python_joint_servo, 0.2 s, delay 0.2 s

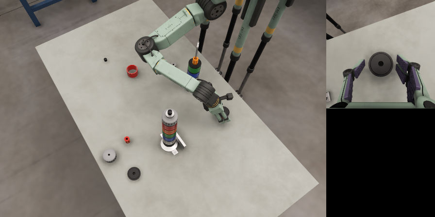R joints 6 73 -85 113 -81 83 -52, 409 396 39, -45 19 -87, 39 92 0, 80. Torso joints 614. Base. Camera 919 698 1117, -23 -39 -89, -84 54 -1
arm.servo_j([0.111, 1.278, -1.476, 1.969, -1.407, 1.450, -0.906])
arm.gripper.move(0.080)
torso.move(0.614)
base.move(0.000, 0.000, 0.000)

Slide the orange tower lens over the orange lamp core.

arm.servo_j([0.230, 1.132, -1.479, 1.951, -1.337, 1.371, -0.971])
